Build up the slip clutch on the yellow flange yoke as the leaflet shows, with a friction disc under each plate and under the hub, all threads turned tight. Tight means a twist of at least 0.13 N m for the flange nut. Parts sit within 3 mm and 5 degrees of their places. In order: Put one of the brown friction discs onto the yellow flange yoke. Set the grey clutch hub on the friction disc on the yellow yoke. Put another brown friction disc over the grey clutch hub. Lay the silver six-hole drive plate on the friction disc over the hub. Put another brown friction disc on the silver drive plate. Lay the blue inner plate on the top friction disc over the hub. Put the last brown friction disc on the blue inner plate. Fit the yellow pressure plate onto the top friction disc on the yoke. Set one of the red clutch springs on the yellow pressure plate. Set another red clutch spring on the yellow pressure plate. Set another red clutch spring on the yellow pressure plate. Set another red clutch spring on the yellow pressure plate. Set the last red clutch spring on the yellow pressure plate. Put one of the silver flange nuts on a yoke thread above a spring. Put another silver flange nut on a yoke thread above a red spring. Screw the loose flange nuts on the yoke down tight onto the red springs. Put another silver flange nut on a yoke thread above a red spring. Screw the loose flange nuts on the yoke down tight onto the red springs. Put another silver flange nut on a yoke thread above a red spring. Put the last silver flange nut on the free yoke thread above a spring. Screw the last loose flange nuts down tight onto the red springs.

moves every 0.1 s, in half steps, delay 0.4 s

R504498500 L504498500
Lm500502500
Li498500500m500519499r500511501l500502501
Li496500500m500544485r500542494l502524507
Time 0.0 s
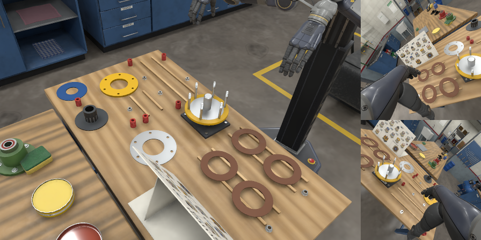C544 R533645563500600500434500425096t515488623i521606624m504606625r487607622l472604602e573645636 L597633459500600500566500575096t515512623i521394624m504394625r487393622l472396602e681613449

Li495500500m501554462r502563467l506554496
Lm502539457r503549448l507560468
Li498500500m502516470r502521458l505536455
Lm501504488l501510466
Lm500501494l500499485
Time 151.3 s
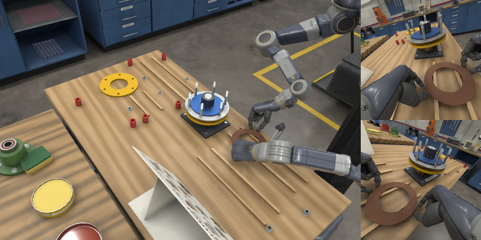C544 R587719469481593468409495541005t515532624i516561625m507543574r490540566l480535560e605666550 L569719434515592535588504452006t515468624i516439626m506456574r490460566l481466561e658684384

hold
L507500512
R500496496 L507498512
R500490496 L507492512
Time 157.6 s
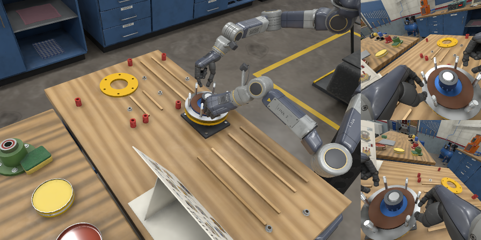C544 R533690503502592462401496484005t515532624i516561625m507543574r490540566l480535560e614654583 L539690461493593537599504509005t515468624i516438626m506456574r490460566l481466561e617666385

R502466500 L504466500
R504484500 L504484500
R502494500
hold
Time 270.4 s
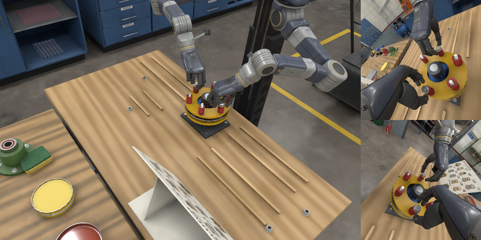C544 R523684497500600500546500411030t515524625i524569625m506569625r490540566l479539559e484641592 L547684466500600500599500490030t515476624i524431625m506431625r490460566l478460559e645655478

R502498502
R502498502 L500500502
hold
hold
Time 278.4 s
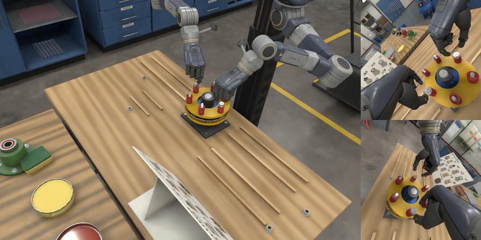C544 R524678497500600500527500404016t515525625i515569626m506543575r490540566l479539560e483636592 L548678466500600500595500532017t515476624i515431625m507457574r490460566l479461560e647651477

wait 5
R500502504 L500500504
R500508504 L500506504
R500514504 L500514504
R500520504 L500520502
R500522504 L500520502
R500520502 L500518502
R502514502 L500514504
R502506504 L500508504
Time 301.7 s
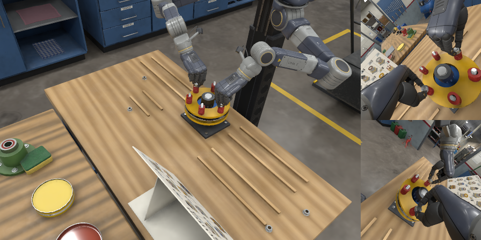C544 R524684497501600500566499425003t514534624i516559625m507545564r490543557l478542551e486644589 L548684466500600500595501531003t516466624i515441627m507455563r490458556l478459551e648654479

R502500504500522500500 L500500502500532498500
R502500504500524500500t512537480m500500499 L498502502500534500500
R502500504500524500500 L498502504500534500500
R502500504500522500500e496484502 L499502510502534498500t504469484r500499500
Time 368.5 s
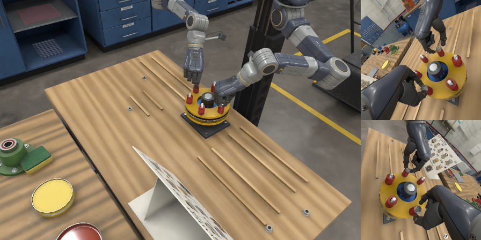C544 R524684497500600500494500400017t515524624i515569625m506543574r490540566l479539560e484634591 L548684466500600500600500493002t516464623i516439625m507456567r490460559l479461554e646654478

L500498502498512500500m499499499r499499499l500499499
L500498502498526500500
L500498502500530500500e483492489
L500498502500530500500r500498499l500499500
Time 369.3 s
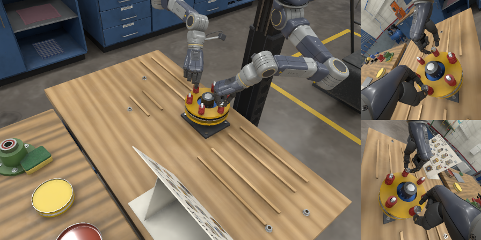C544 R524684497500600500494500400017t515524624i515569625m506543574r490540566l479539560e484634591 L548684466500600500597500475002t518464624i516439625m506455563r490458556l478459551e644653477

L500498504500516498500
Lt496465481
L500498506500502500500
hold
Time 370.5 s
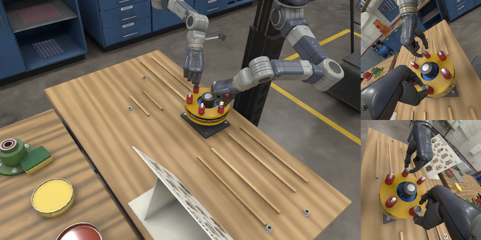C544 R524684497500600500494500400017t515524624i515569625m506543574r490540566l479539560e484634591 L547684466500600500587500450002t522464624i516440625m506455563r490457556l478458551e638653474

Lt496481493i504520492
Lt501500500i500501500
Lt501501500i500499500
Lt500502499i499498499
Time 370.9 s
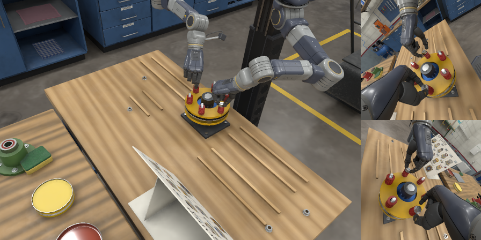C544 R524684497500600500494500400017t515524624i515569625m506543574r490540566l479539560e484634591 L547684466500600500587500450002t520465624i516440625m506455563r490457556l478458551e638653474

Lt500502499i500497499
Lt498508500i499493500m500500502r500501502l500501501
Lt496508501i499492501m500503504r500504503l500500503
Lt495506501i499496501m500500505r500501505l500501504
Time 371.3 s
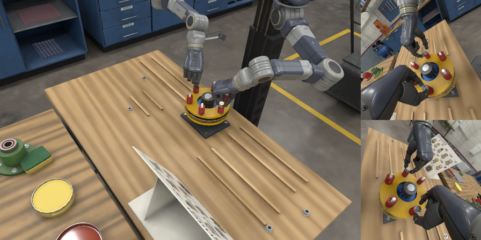C544 R524684497500600500494500400017t515524624i515569625m506543574r490540566l479539560e484634591 L547684466500600500587500450006t521467624i516438625m506455563r490457556l478458551e638652474

L502498504t496502500m500500506r500501504
L505498508i500501500m500500503r500499505l501502504
L505498508m500500502
L502498506t499500500m500500502r500500503l501501503
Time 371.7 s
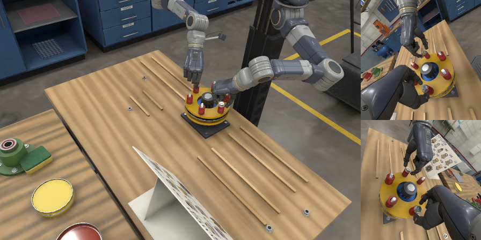C544 R524684497500600500494500400017t515524624i515569625m506543574r490540566l479539560e484634591 L547684466500600500587500450016t519475624i515430625m506457566r490460558l478459553e638652474

Lr500500502
Lm500500502
Lm500500502r500501501l500500501
Lm500500502r500501501
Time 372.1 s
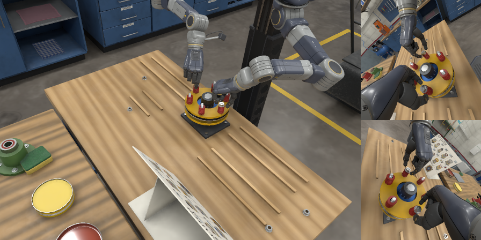C544 R524684497500600500494500400017t515524624i515569625m506543574r490540566l479539560e484634591 L548684467500600500587500450017t516476624i515430625m506457570r490459564l478461558e639653474

Lm500500502
R500498504500498500500 L500498504500498500500m500499502
R500498504500494500500 L500498504500496500500
R498498502500490500500 L500498502498490500500
R498500502500486500500 L500498502498486500500e510494501
R500500504500482500500 L502498502500484500500
R500498504498482500500 L502498502500484500500
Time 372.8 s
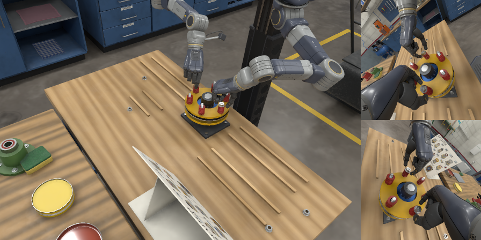C544 R524684497500600500494500400017t515524624i515569625m506543574r490540566l479539560e484634591 L548684467500600500587500451017t515476624i515430625m506457573r490460566l478461560e639653474

R500498504498482500500 L500500502500484500500
R502500504500480500500 L500500502500482500500
R502500502500480500500 L500498502500482500500
R500498502500482500500 L500498504500484500500
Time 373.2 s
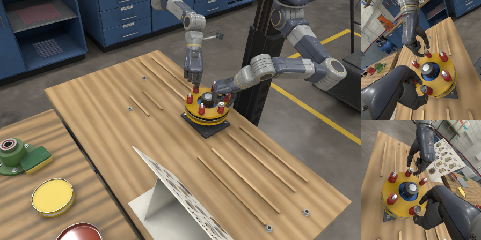C544 R524684497500600500505500400017t515524624i515569625m506543574r490540566l479539560e483635592 L548684467500600500591500459018t515476624i515430625m506456574r490460566l478461560e641652475

R500498504500482500500 L500498502500484500500
R500498504500480500500 L500498502500484500500
R500498502500484500500e502500496 L500500502498486500500
R502500502500488500500 L500500504500490500500
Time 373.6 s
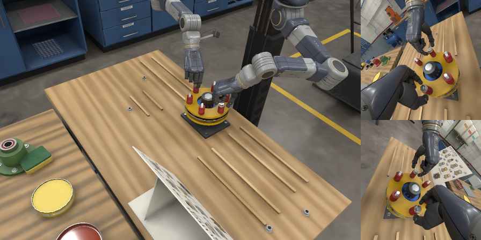C544 R524684497500600500518500402017t515524624i515569625m506543574r490540566l479539560e483637593 L548684466500600500595500470018t515476624i515430625m506456574r490460566l478461560e643653476

R502500504500492500500 L502498502500494500500
hold
L500498504
Le502492498
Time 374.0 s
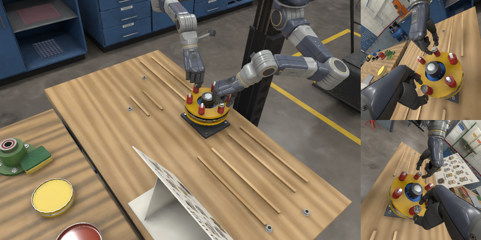C544 R524684497500600500533500406017t515524624i515569625m506543574r490540566l479539560e483638593 L548684466500600500599500483018t515476624i515430625m506456574r490460566l478461560e645653477

hold
hold
Rt500505500i500496500 Lt500496500i500505500
R500498502
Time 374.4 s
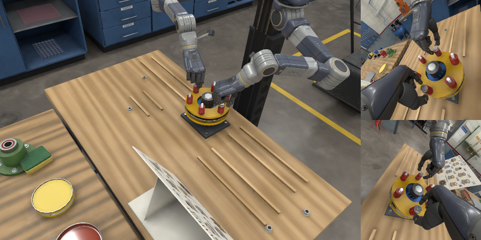C544 R524684497500600500536500407017t515524624i515569625m506543574r490540566l479539560e483638592 L548684466500600500599500486018t515476624i515430625m506456574r490460566l478461560e646653477

Rt500505500i500496500 Lt500496500i500505500
Rt500504500i500496500 Lt500496500i501506500
Rt500504500i500496500 Li501506500
Rt500504500i501496500 Lt500496500i500501500
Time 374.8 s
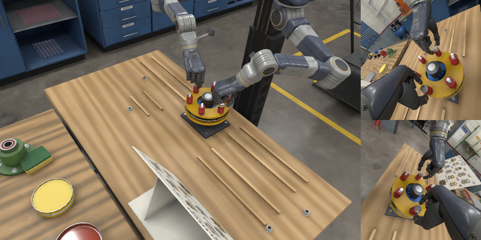C544 R524684497500600500536500407017t515524624i515569625m506543574r490540566l479539560e483638593 L548684466500600500599500486017t515476624i515430625m506456574r490460566l478461560e646652477

Rt500504500i501496500 Lt500496500
Rt500501500i500499500 Lt500496500
Rt501515495i502486495m500500499r500500499l500501498 Lt500501500i500503499
Rt503529487i505473487m500500497r500500497l501500497 Lt500494498i501510497m500500499r500500499l501500499
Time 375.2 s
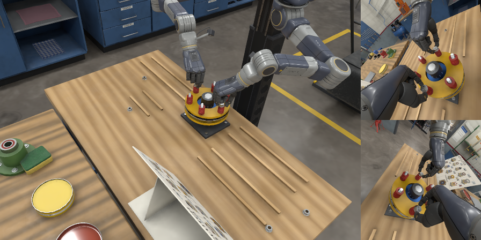C544 R524684497500600500536500407008t515530624i515564625m506543574r490540566l479539560e483638592 L548684466500600500599500485009t515470624i515436626m506456574r490460566l478461560e646652477

Rt505538480i507465480l501500497 Lm500500498r500500498l501500498
Rm500500497r500500497l501500497 Lm500500497
Ri507465481m500500497r500500497 Lt501493498i502509498r500499498l500499498
Rm500500497r500500497l500500498 Lt501492497i502510497m500500497r500499498
Rm500500497r500500497l500500498 Lt501491497i502512497m500500497r500500497l500500498
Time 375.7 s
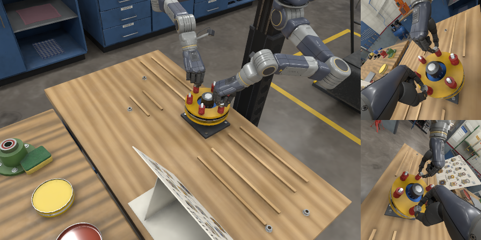C544 R524684497500600500536500407002t515534624i516560625m506544573r490540565l479539558e483638592 L548684466500600500599500485005t515467624i515437625m506456574r490460566l479461559e646652477

Lt501490497i502513496m500500497r500500497l500500498
Rm500500497r500501497l500501498 Lt501489497i502514496m500500497r500499498
Lt501488496i502514495l500499499
Rm500500497l500501498 Lt501486496i502516495
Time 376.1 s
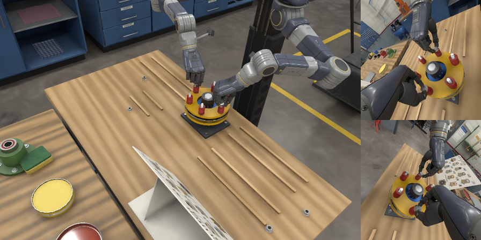C544 R524684497500600500536500407002t516535624i516560625m506544569r490540561l479539555e483638593 L548684466500600500599500485004t515466624i516438625m506456572r490459563l479460557e646652477

Rr499501499 Lt501485495i502517494
Lt502484495i503518494
Rm500501499r500501499l500501499 Lt502483494i503519493
Lt502482493i503520492
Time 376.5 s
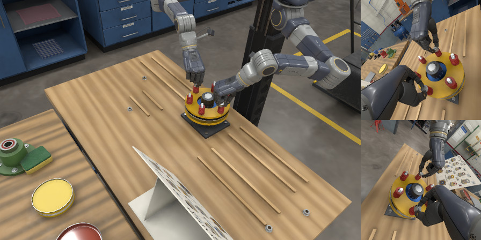C544 R524684497500600500536500407002t516535624i516560625m506544565r490541558l479540553e483638593 L548684466500600500599500486004t515466624i516439626m506456567r490459560l478460555e646652477

Lt502481493i504521492
Rr499501499 Lt502480492i504522491r500500499
Lt502479492i504523491l500500499
Lt503478492i504524490
Lt503477491i505525489m500500499
Lt503476490i505526488
hold
Lt503474489i505528488m500500499r499499499l501500499
Lt504473488i506529487
Lt504472487i506529486
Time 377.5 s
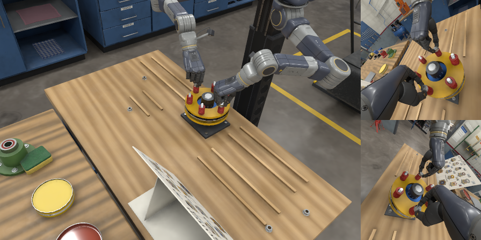C544 R524684497500600500536500407002t516535624i516560625m507545563r489543556l478542551e483638592 L548684466500600500599500486003t516465624i517439626m506456567r490459559l478459554e646652477

Lt504471487i506531485m500500499r500500499
Lt504470486i506532484
hold
Lt504468485i506533483m500500499r500499499l500499499
Lt504467484i506534482
Lt505467483i507535481
Lt505466482i507536480m500500499r500500499
hold
Lt504468484i507534482l500500499
R502498502500502500500 Lt505464481i508538478
R502498504500512500500 L500498502500510500500r500499499
R504498504500524500500 L500498502500524500500m500499499
R504498504500530500500 L500498502500532500500t504470486i507532484
R504498502500532500500 L500498502500532500500t502477491i505525489m500499498r500499498l500499499
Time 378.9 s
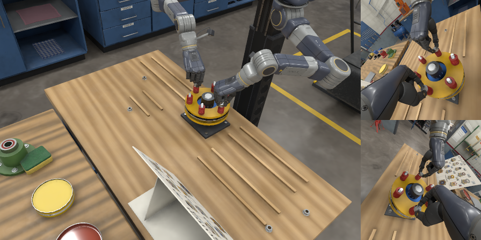C544 R524684497500600500536500407002t516535624i516560625m507545563r489543556l478542551e483638592 L548684466500600500599500485002t515465624i515439625m507455563r490457557l478458551e646652477

R504498502500532500500t509536481r500501500 L500500502500532500500t500480492i504522491r500500499
R504498502500532502500e503484490 L500500502498532500500t499476490i505526488
R504498502500532502500 L500500502498532498500t498472488i506530486m500501501
R504498502500532500500t513537481 L500500504500530498500t498469485i507533483l501501501
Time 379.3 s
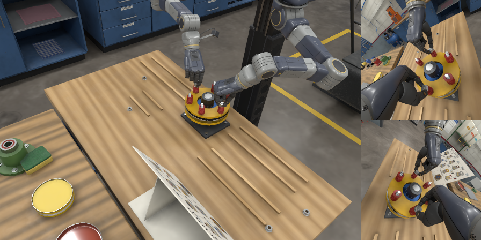C544 R524684497500600500518500402002t512535624i516560625m507545563r489543556l478542551e483636593 L548684466500600500595500468003t518465624i515440625m507455563r490457556l478458551e643653476

R504498502500520500500 L500500504500520500500t498466482i508535480
Rt516537480i506467481 L500500504t497464481i508537479
R502498504500502500500
hold
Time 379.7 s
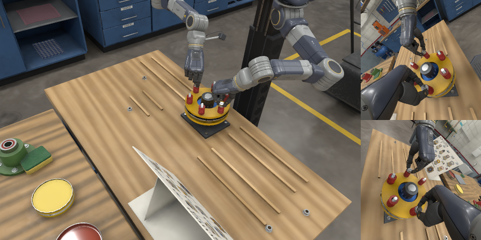C544 R525684497500600500494500400002t509535623i517559625m507545563r490543556l478542551e484634591 L547684466500600500584500446002t521465624i516440625m507455562r490457555l478458550e638652474

Rt518537480
hold
Lt495464481i508537478
Rt519538480
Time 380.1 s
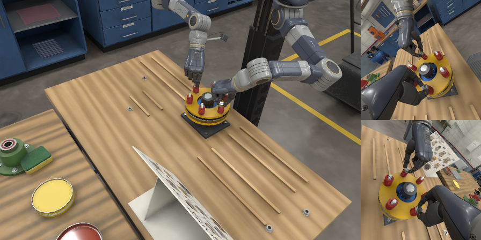C544 R525684497500600499488499401001t508535623i517559625m507545563r490543556l478542551e484633589 L547684466500600500581500441002t522464624i516440625m507455562r490457555l478458551e636652473

hold
hold
Rt520538479i507468482 Lt495465481
hold
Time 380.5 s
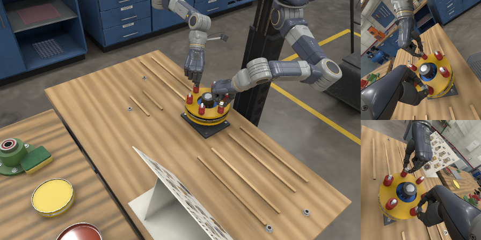C544 R525684497500600499488499401002t508535623i517559625m507545563r490543556l478542551e484633590 L547684466500600500581500441002t521465624i516440625m507455562r490457555l478458551e636652473

hold
Rt520539478i507469483 Lt494465481
hold
hold
